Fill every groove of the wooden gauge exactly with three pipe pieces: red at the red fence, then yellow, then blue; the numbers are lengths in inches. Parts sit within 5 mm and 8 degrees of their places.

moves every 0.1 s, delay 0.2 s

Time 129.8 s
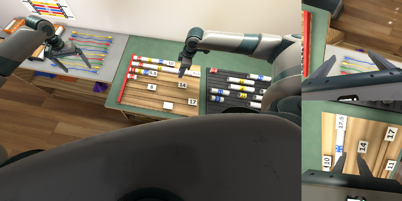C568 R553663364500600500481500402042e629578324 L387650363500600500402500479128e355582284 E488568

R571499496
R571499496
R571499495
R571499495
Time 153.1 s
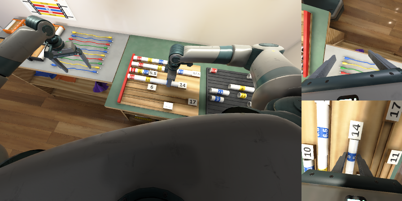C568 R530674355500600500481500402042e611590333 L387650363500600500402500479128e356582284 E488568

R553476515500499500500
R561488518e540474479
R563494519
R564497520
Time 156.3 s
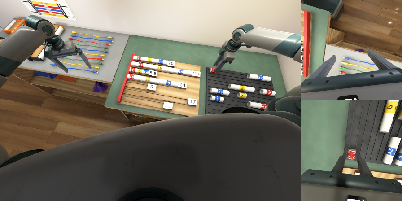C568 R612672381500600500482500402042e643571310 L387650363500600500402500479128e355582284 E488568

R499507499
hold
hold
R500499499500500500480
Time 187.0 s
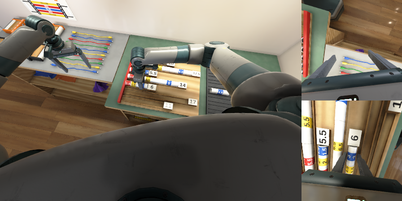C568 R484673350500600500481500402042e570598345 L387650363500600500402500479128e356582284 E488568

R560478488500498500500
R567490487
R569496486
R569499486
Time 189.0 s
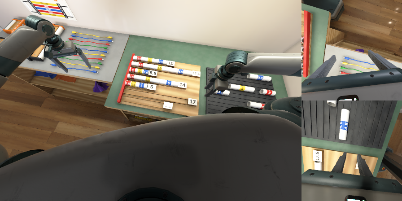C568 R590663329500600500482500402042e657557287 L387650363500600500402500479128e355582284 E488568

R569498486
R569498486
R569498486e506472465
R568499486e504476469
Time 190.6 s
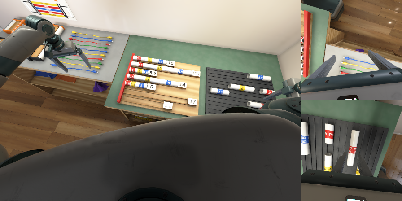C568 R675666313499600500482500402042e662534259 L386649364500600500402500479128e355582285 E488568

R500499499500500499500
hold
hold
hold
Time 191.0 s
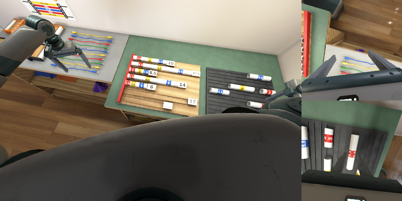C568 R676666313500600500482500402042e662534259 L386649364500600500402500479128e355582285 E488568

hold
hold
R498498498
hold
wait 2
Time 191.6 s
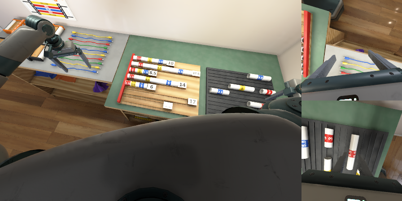C568 R676666313500600500482500402042e662534259 L387649364500600500402500479128e355582285 E488568

R499508498500501500500
R499518497
R499526497500501500500
R499526498
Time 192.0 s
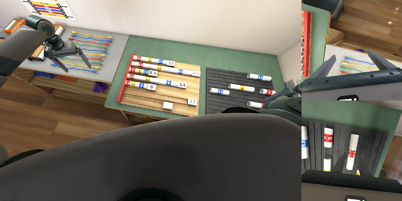C568 R676669313500600500482500402042e662535260 L387649364500600500402500479128e355582285 E488568

R499521498
R499514499
R499507499
hold
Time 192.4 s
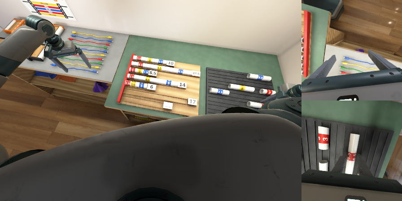C568 R676677312500600500481500402042e662540265 L387649364500600500402500479128e355582284 E488568

hold
R500499499500500500480
hold
hold
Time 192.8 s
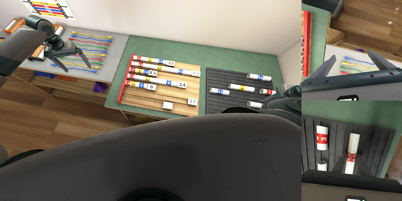C568 R676678312500600500481500402032e662540265 L386649364500600500402500479128e355582284 E488568

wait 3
R499487499
R496474500
R484461501
R466458503e500479476
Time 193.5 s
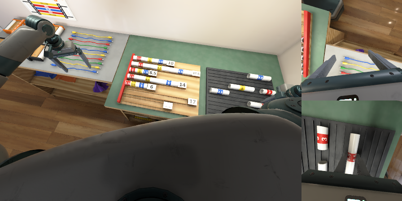C568 R676675312500600500481500402032e662538263 L386649364500600500402500479128e355582284 E488568

R449466505e499483485
R437478507500501500500e500494493
R431490508e500501504
R428496509
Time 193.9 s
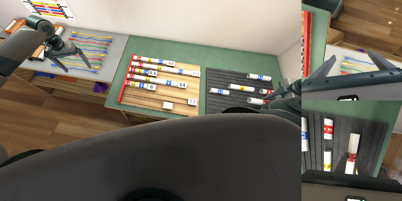C568 R662664314501600500481500402032e662532258 L386650364500600500402500479128e355582285 E488568

R427499509
R427499508
R427499507
R428499507
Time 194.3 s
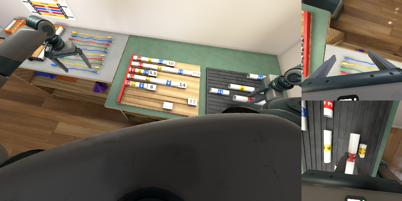C568 R638663317501600500480500402032e662535262 L387650364500600500402500479128e355582284 E488568

R428499508
R428499508
R427499508
R427499508
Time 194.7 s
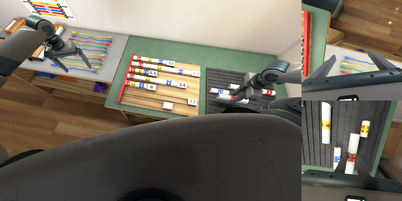C568 R615663320501600500480500402032e661544272 L387650364500600500402500479128e355582284 E488568

R427498508
R428498509
R428499508e474544555
R428499508e468543558
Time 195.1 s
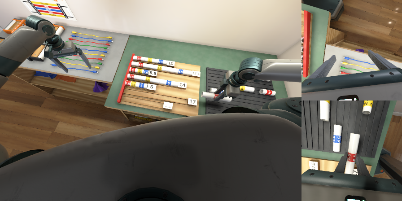C568 R591663323501600500480500402032e657557286 L387650364500600500402500479128e355582284 E488568

R428499508
R428499508
R428499508
R428499508
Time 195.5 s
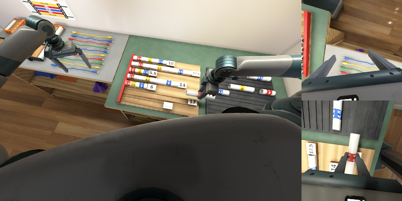C568 R567663326501600500480500402032e646571305 L387650363500600500402500479128e355582284 E488568

R428499508
R427499508e437532551
R427498508
R428498508
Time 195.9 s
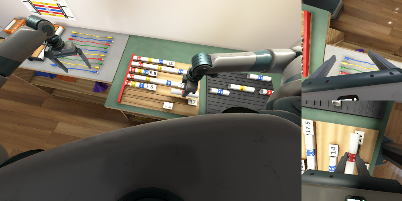C568 R544663329501600499480500402032e627585323 L387650363500600500402500479128e355582284 E488568

R428498508501500501500
R428499507
R429499508
R429499508
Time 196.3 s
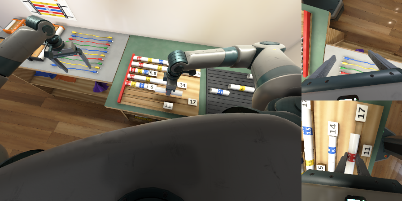C568 R520663332500600500480500402032e604593336 L387650363500600500402500479128e356582284 E488568

R429499508
R429500508
R430503508e428505514
R433506507
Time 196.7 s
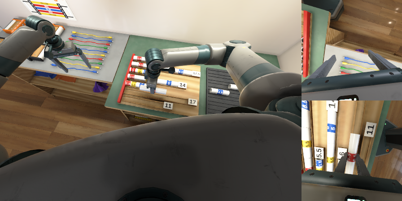C568 R496663335500600500480500402032e580598343 L387650363500600500402500479128e356582284 E488568

R445508506
R459509504
R477506502
hold
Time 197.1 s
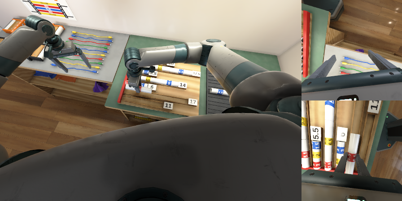C568 R477666337501600500480500402032e561599345 L387650363500600500402500479128e356582284 E488568

R498500500
hold
hold
hold
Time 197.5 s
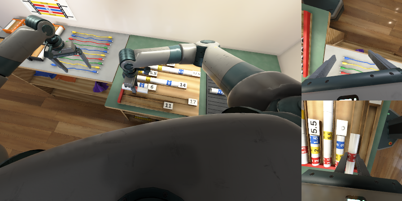C568 R474667338500600500480500402032e558600345 L387650363500600500402500479128e356582284 E488568

hold
R502499499
R503499499
R503500500
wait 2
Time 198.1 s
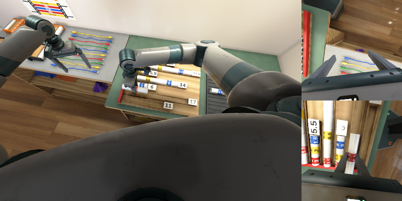C568 R474667338500600500480500402032e559600345 L387650363500600500402500479128e356582284 E488568

hold
R501506498
R500514498500499500500
R500520497
R500522499
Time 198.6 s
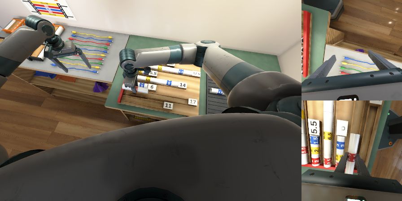C568 R474668338500600500480500402032e559601344 L387650363500600500402500479128e356582284 E488568

R500519499500500500500
R499515500
R499510499
R499506499500500500510
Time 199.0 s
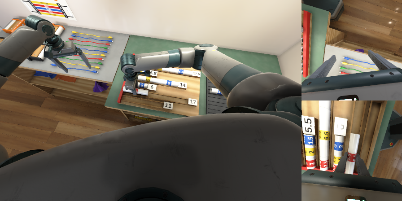C568 R474675338500600500481500402032e558604343 L387650363500600500402500479128e356582284 E488568

hold
hold
hold
hold
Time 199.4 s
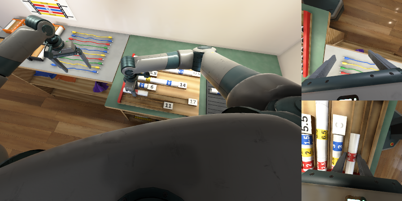C568 R473678338501600500481500402042e557604342 L387650363500600500402500479128e356582284 E488568

hold
R502487500
R504474500
R517462501
R533459500
R551468501
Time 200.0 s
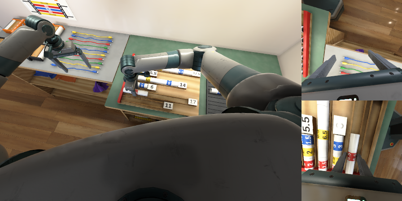C568 R474673338500600500481500402042e559602344 L387650363500600500402500479128e356582284 E488568

R564479501500499500500
R570490502
R573496502e571485489
R573499502e571484485
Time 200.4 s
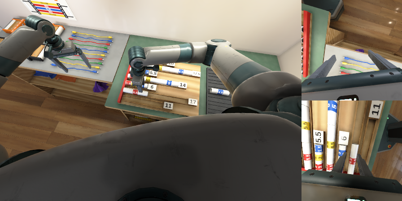C568 R490663338500600500482500402042e578597344 L387650363500600500402500479128e356582284 E488568

R573499502e571482481
R573499501e570482476
R573499501e568480472
R573499502e566477469
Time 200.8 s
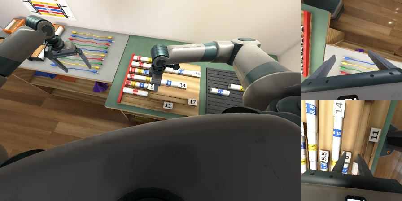C568 R514663339500600500482500402042e601591338 L387650363500600500402500479128e356582284 E488568

R573499502
R573500502
R572500501
R572499502
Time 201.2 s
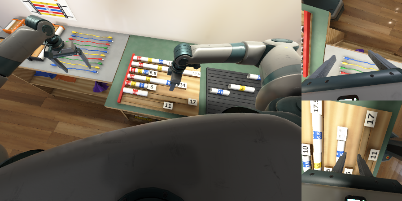C568 R537663340500600500482500402042e623583327 L387650363500600500402500479128e355582284 E488568

R572499502
R572498502
R572499501
R572499502
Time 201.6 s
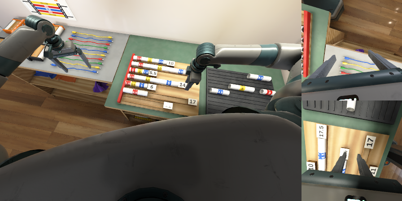C568 R561663341500600500482500402042e641573312 L387650363500600500402500479128e355582284 E488568

R573499502
R572499502
R572499502
R572498502
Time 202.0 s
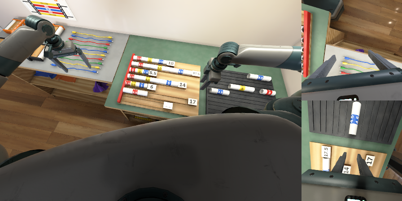C568 R585663342500600500482500402042e652563297 L387650363500600500402500479128e355582284 E488568

R572498502
R572499502
R572499502
R572499502
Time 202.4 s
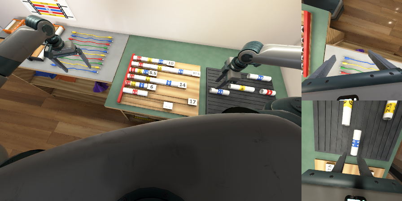C568 R609663343500600500482500402042e658554285 L387650363500600500402500479128e355582284 E488568

R572499501
R571502502
R568506501
R556509501
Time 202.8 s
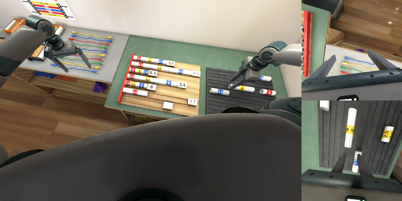C568 R633663344500600500482500402042e660548278 L387649364500600500402500479128e355582284 E488568

R541509501
R523506500
hold
hold
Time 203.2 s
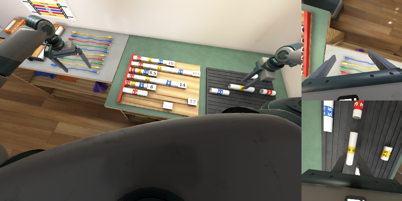C568 R651666345499600500482500402042e660548277 L387649364500600500402500479128e355582284 E488568

R500499499
hold
hold
R498508499
R498517499
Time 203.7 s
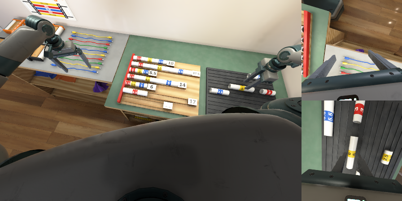C568 R652667345500600500482500402042e660548277 L387650364500600500402500479128e355582284 E488568

R497525499
R499525499
R499521499
R500514498
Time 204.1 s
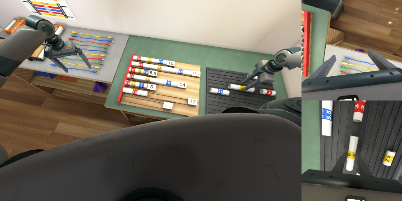C568 R652672345500600500482500402042e659551280 L387649364500600500402500479128e355582284 E488568

R499508499
hold
hold
R499499499500500500480
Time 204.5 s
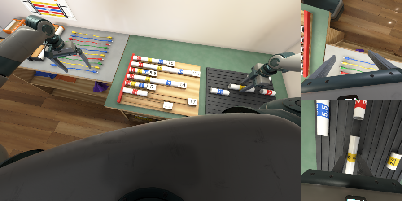C568 R652678345500600500482500402042e659553282 L387649364500600500402500479128e355582284 E488568

hold
hold
hold
hold
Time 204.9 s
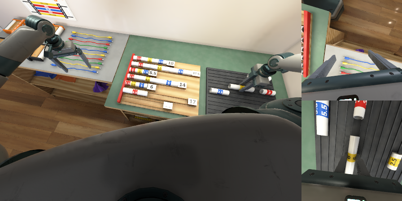C568 R652678345500600500482500402032e659554282 L387649364500600500402500479128e355582284 E488568

hold
hold
hold
R498498498
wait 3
R499498499
hold
hold
R499487499
R497474499
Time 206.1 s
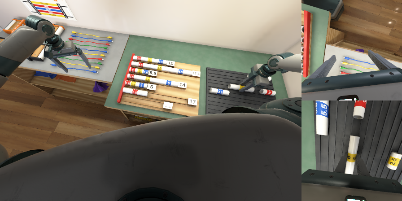C568 R651678345500600500482500402032e659553282 L387649364500600500402500479128e355582284 E488568

R485461497
R469457496
R452465494500501500500
R440478493500502500500
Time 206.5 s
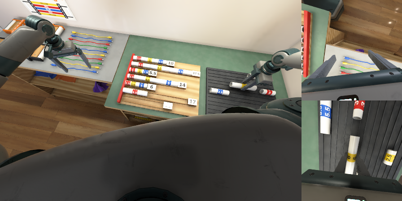C568 R648668345500600500482500402032e660548278 L386649363500600500402500479128e355582284 E488568

R433490492
R430496492
R429498492
R428499491
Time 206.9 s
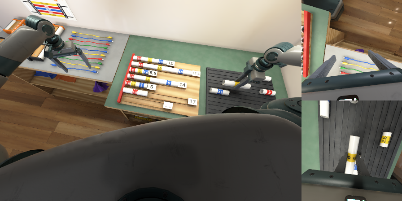C568 R627663343501600500480500402032e660549279 L387650364500600500402500479128e355582284 E488568

R428498491e490522529
R428499491e487523533
R429498493
R429499492
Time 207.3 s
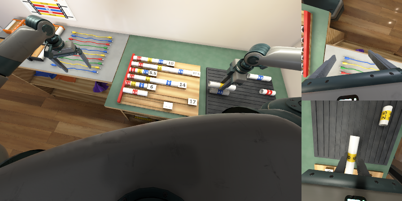C568 R604663340501600500480500402032e657556287 L387650364500600500402500479128e355582284 E488568

R429499492
R429499492
R429499491
R429499491e463534548
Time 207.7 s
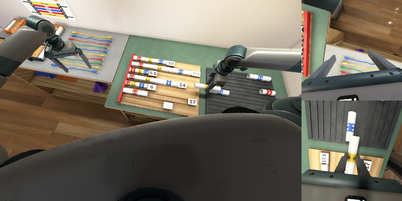C568 R580663338501600500480500402032e650566300 L387650363500600500402500479128e355582284 E488568

R429499491
R429498492
R430499492
R429499492
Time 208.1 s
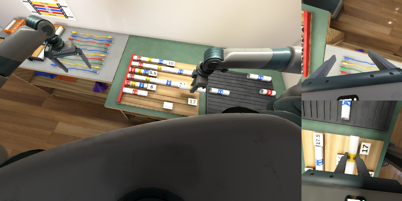C568 R557663335501600500480500402032e637577315 L387650363500600500402500479128e355582284 E488568

R430500491
R430500491
R431503491e434527535
R434507492
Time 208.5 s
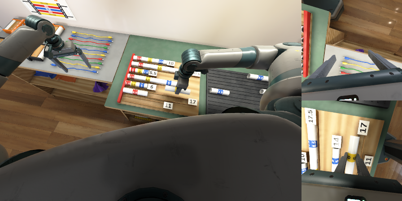C568 R534663333501600500480500402032e618588329 L387650363500600500402500479128e355582284 E488568

R446510493
R460510495
R478507496
R490503497500500501500
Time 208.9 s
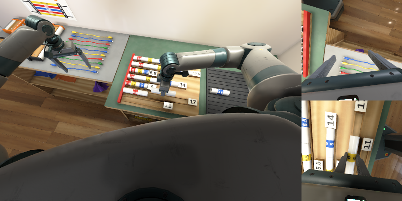C568 R515666331501600500480500402032e599596337 L387650363500600500402500479128e356582284 E488568

R498500498
hold
hold
hold
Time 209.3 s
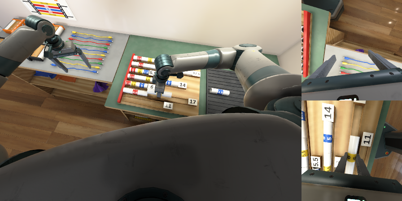C568 R512667330500600500480500402032e596597337 L387650363500600500402500479128e356582284 E488568

hold
hold
R502500500
hold
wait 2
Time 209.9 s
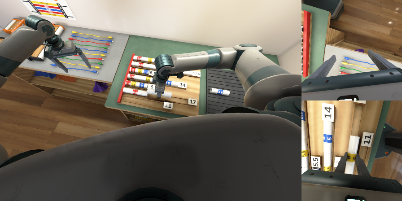C568 R512667330500600500480500402032e597597337 L387650363500600500402500479128e356582284 E488568

R502507498
R503515497
R503521497
R502522498
